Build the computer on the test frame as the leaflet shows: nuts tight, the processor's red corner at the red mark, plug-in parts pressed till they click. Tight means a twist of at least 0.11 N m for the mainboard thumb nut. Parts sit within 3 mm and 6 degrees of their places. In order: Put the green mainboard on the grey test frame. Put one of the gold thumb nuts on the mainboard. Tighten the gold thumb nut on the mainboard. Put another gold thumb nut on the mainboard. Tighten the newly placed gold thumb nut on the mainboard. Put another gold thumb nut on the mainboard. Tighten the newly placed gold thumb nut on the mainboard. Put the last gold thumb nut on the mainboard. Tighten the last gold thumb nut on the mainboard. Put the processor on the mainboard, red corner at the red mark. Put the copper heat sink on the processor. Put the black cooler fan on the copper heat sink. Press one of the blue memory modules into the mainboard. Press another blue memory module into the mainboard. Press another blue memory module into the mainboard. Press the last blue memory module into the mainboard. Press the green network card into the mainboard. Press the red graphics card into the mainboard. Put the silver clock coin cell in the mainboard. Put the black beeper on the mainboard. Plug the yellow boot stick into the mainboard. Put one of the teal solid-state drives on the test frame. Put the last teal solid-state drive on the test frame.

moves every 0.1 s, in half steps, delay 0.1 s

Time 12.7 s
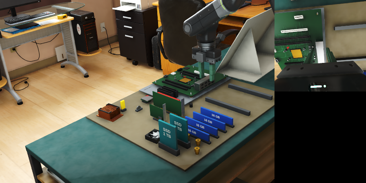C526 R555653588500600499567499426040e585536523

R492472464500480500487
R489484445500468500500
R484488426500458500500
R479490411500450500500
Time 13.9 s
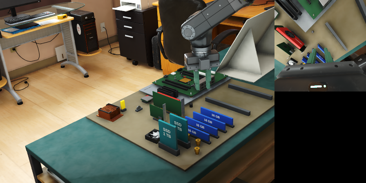C526 R543641537501600500599499515027e591520490

R475490398500446500500
R477488399498446502500
R477488401498444502500
R477490401498444500500
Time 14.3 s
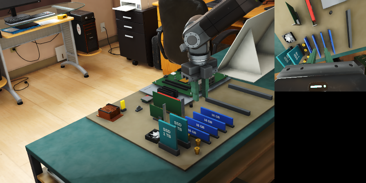C526 R537639514501600500584499554027e594517479

R475490398498446500500
R477490401498448502500
R477492409498450502500
R482498430498456500500
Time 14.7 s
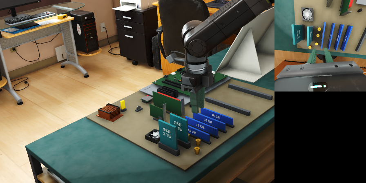C526 R532637492500600500554499584027e596516471

R488510451498466500500
R491536468500480502500
R494562479
R498578489
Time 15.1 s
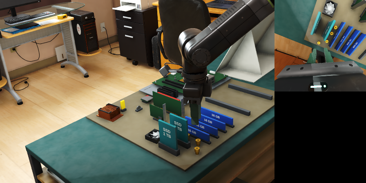C526 R529640480500600500531500595027e593517467

R500580498
R502562500
R502536500
R504516501
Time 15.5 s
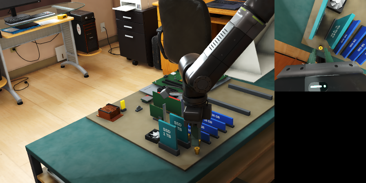C526 R528657478500600500530500595027e580522465

hold
hold
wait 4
R504500503
hold
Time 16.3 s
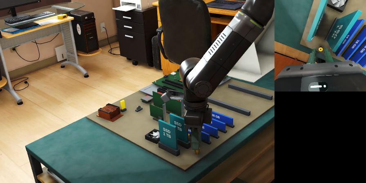C526 R528659478500600500531500595027e578523465

hold
R502498500
R502500500
R502506500
R502516500
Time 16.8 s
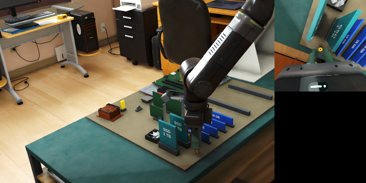C526 R528659478500600500531500595027e578523465

R502520502
R500520502
R502514500
R502506500
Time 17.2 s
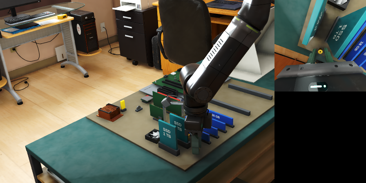C526 R528664479500600500531500595027e574525465

hold
hold
R502498500500500500473
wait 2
R502500500
hold
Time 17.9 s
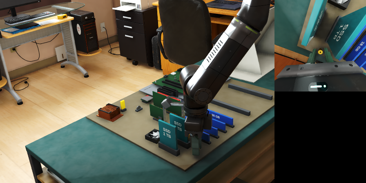C526 R528664479500600500531500595018e573526465

hold
hold
hold
R502486500
R502470500
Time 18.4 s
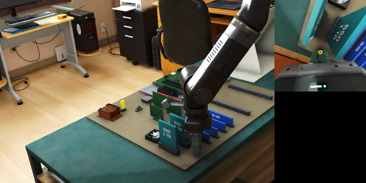C526 R528664479500600500531500595014e573526465

R503450505
R506442511498502500500
R510456522498508500500
R516476535500514500500
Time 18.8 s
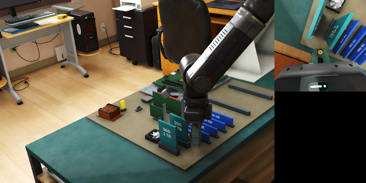C526 R529655480500600500531500595014e582521466

R522490559502522500500
R531496580500528500500
R539496594500532500500
R541496601502534498500
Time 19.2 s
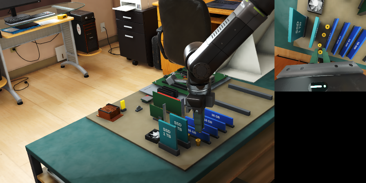C526 R533652492500600499546501589014e586519472

R541496604502536498500
R541496604502536500500
R541496604502536500500
R541496603500536498500
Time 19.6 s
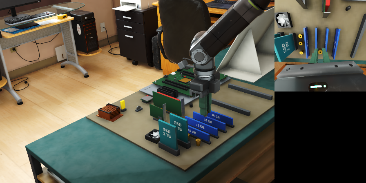C526 R542651514500600499568501574014e589519482

R541496603500536498500
R541496604502536500500
R541496604502536500500
R541496604502536498500
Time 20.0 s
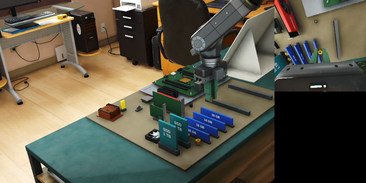C526 R551650537500600499585501552014e590521493

R541496604502536498500
R541498603502536500500
R541498603500536500500
R539496604500536498500
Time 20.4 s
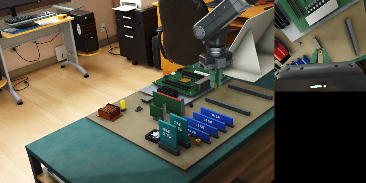C526 R559649560500600499596501527014e592524505

R539496602502534498500
R541496601502534498500
R541494601502536500500
R538496598502536500500
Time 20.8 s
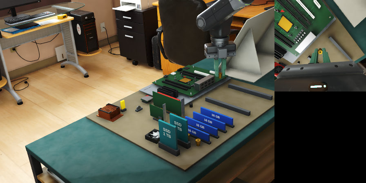C526 R568649583500600499600500500014e593529518

R532498583500532500500
R525500565500526500500
R520510548502520500500
R516520537502512498500
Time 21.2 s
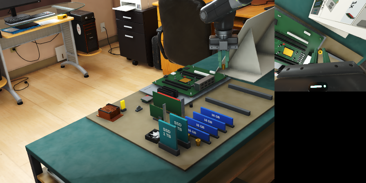C526 R575649602500600499597500476014e595536530

R508528522
R503528507
R500516500
R500504498
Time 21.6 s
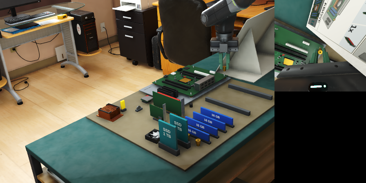C526 R577654608500600500596499471014e594541535

hold
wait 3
R499498496
hold
hold
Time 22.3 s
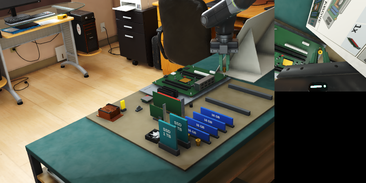C526 R577655608500600500596500471014e594541535

R501498496
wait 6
R500504498
R500510498
R500512498
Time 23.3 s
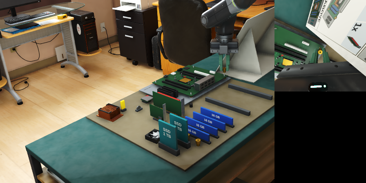C526 R577656607500600500596500471014e594541535

R498512498
R500510498
R500508498
R500504498
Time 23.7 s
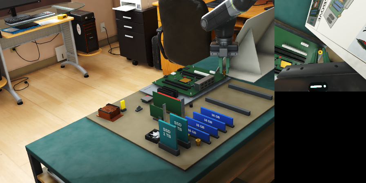C526 R577659607500600500596499471014e593542537

hold
hold
R498502498500546500500
R498502498500592500500
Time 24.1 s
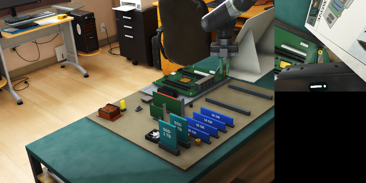C526 R577659607500600500594500467014e593542537

R498502498500606500500
R498502498502608500500
R498502498502608500500
R498502498500600500500
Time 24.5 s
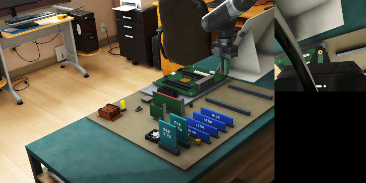C526 R577659607500600500542500409014e593543537

R498502498500564500500
R498502498500524500510
R498502498500504500507
R498502498500492500500
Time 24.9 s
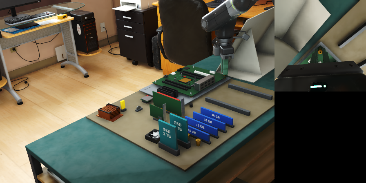C526 R577659607500600500504500400014e593543537

R498502498500458502500
R500500498500422502500
R502498498500404500500
R500498498502402500500
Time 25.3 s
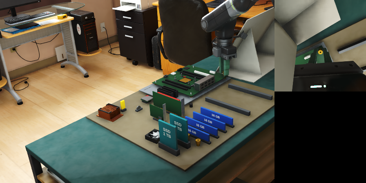C526 R577659607500600499544500410021e593543537

R500498498500402500500
R501498496500402500500
R500498498500402500500
R500498498500408500500
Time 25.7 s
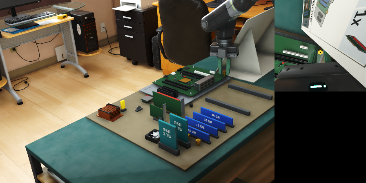C526 R577659607500600500593500464021e593543537

R500498498500444500500
R500498498500484500479
R500498498500498500500
R500498498500506500500
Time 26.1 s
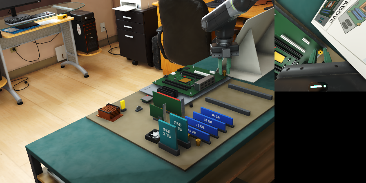C526 R577659607500600500600500497021e593543537

R500500498500540500500
R498498498500578500500
R498498498500596500500
R498498498502598500500
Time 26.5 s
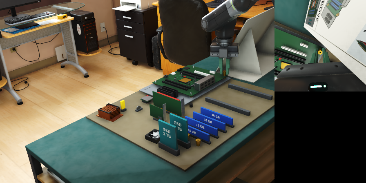C526 R577659607500600499591500459014e593543537

R498498498502598500500
R498498498500598500500
R498498498500598500500
R498498498500592500500
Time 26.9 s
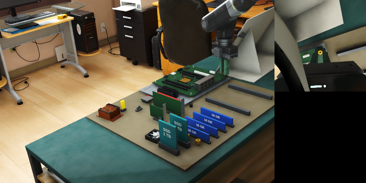C526 R577659607500600500539500408014e593543537

R498498498500558500500
R498498498500522500510
R498498498500504500507
R498498498500492500500
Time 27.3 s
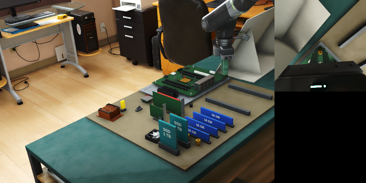C526 R577659607500600500504500400014e593543537

R498498498500456500500
R498498498500418500500
R500498498500404500500
R502498498500402500500
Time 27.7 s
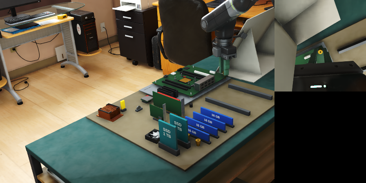C526 R577659607500600500544500410021e593543537

R500498498500402500500
R500498498500402500500
R500498498500402500500
R501500496500408500500
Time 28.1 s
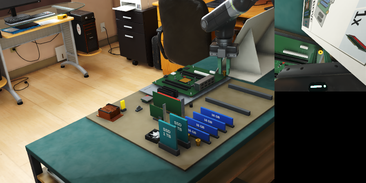C526 R577659607500600500593500464021e593543537

R501500496500444500500
R500498498500484500479
R500498498500498500500
R500498498500506500500
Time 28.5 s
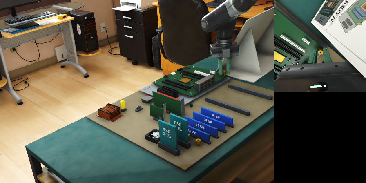C526 R577659607500600500600500497020e593543537

R498498498500540500500
R500498498500578500500
R500498498500596500500
R500498498500600500500
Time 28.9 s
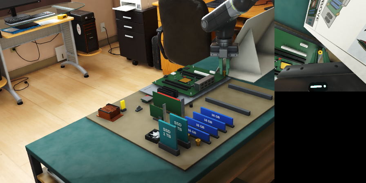C526 R577659607500600500591500459014e593543537

R500498498500598500500
R500498498500598500500
R500498498500598500500
R500498498500592500500
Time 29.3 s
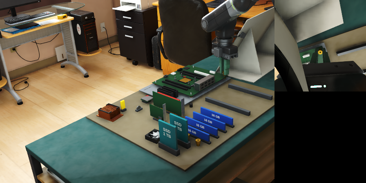C526 R577659607500600499538500408014e593543537

R500498498500558500500
R500498498500520500510
R498498498500502500507
hold
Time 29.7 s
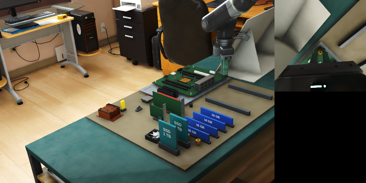C526 R577659607500600500504500400016e594543537

R500498498
hold
hold
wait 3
R500498498500458500500
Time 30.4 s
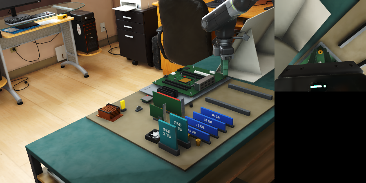C526 R577659607500600500505500400021e593543537

R500498498500416500500
R500498498500402500500
R500498498500402500500
R500500498502402500500
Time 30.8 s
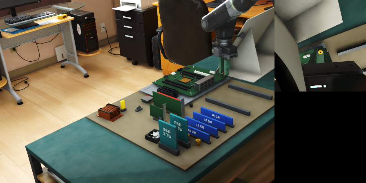C526 R577659607500600499552499415021e593543537

R501500496500402500500
R501498496500402500500
R500498498500410500500
R500498498500446500500
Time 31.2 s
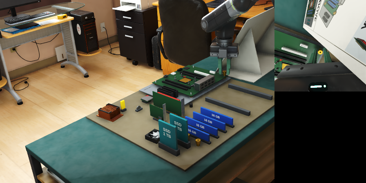C526 R577659607500600500596500473021e593543537

R500498498500482500479
hold
R500498498500506500500
R498498498500540500500
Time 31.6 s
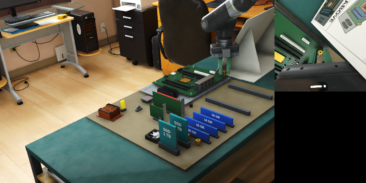C526 R577659607500600500600500497015e593543537

R498498498500578500500
R500498498500596500500
R500498498500598500500
R500498498500598500500
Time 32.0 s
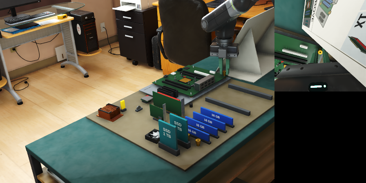C526 R577659607500600499587500450014e593543537

R500498498500598500500
R500498498500598500500
R500498498500592500500
R500498498500558500500
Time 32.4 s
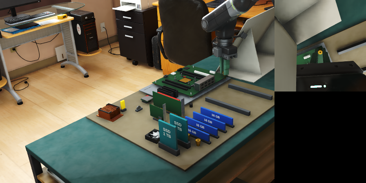C526 R577659607500600499530500405014e594543537

R500498498500522500510
R498498498500502498507
R498498498500490500500
R500498498500456500500
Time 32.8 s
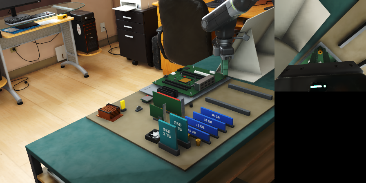C526 R577659607500600500504500400024e593543537

R502498498500422500500
R500498498500406500500
R500498498500402500500
R500498498500400500500
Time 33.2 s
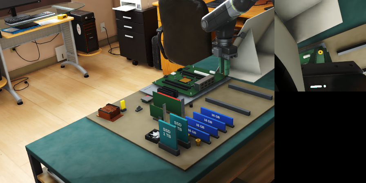C526 R577659607500600500552500414021e593543537

R501498496500402500500
R501498496500402500500
R500498498500408500500
R500500498500446500500
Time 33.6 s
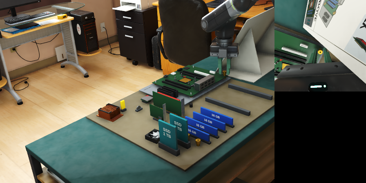C526 R577659607500600500596500473021e593542537

R500500498500484500479
R500498498500498500500
R500498498500506500500
R500498498500540500500
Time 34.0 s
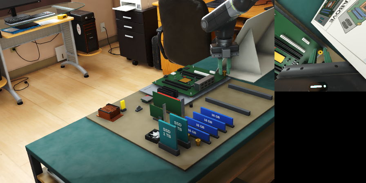C526 R577659607500600500600500497021e593543537

R500498498500578500500
R498498498500596500500
R498498498500598500500
R498498498502598500500
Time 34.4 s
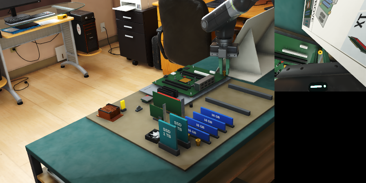C526 R577659607500600500587500450014e593543537

R500498498502598500500
R500498498500598500500
R500498498500592500500
R498498498500558500500
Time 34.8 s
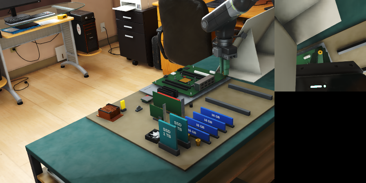C526 R577659607500600500530500404014e593543537

R498498498500520500510
R498498498500502500507
R498498498500492500500
R498498498500456500500
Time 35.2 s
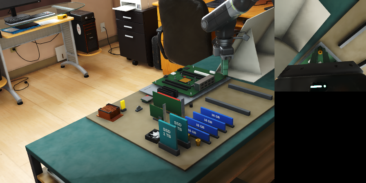C526 R577659607500600500504500400014e593543537

R498498498500418500500
R500498498500404500500
R502498498500402502500
R502498498500402502500
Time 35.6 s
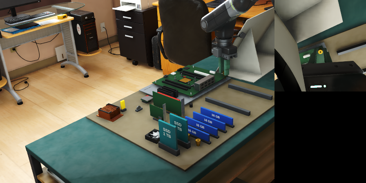C526 R577659607500600500552500415021e593543537

R500498498500402500500
R500498498500402500500
R500498498500408500500
R501498496500444500500
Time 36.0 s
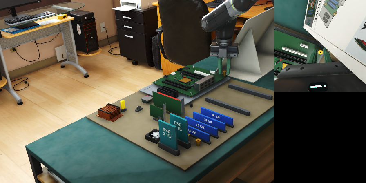C526 R577659607500600500596500473021e593543537

R501500496500484500478
R500500498500498500500
R500498498
hold
